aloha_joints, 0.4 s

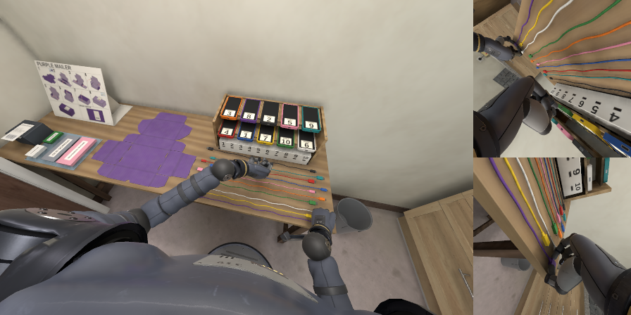R joints -29 12 -15 122 -43 -61 17, 342 -284 1, 9 -58 -81, 100 5 7, 4, tips 17 33 106, 18 60 108, 6 44 67, -10 40 59, -21 40 53. L joints 12 23 -42 113 31 -44 -115, 506 -6 124, 94 -28 -20, 34 78 53, 0, tips 21 -44 80, 17 -48 124, 6 -44 75, -10 -40 66, -22 -38 60. Torso joints 766. Base. Head 14 55. Camera 120 18 667, 56 14 -82, 24 -97 0
[0.208, 0.394, -0.725, 1.969, 0.537, -0.769, -2.014, 0.00, 0.021, -0.044, 0.080, 0.017, -0.048, 0.124, 0.006, -0.044, 0.075, -0.010, -0.040, 0.066, -0.022, -0.038, 0.060, -0.514, 0.210, -0.263, 2.134, -0.755, -1.069, 0.298, 0.04, 0.017, 0.033, 0.106, 0.018, 0.060, 0.108, 0.006, 0.044, 0.067, -0.010, 0.040, 0.059, -0.021, 0.040, 0.053, 0.766, 0.000, 0.000, 0.000, 0.241, 0.960]

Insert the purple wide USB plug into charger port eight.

[0.208, 0.395, -0.725, 1.970, 0.537, -0.769, -2.014, 0.00, 0.021, -0.044, 0.081, 0.018, -0.048, 0.125, 0.006, -0.044, 0.075, -0.010, -0.040, 0.066, -0.022, -0.038, 0.060, -0.515, 0.212, -0.261, 2.156, -0.746, -1.084, 0.283, 0.00, 0.018, 0.039, 0.104, 0.020, 0.052, 0.104, 0.006, 0.044, 0.064, -0.010, 0.040, 0.057, -0.021, 0.041, 0.051, 0.766, 0.000, 0.000, 0.000, 0.243, 0.959]
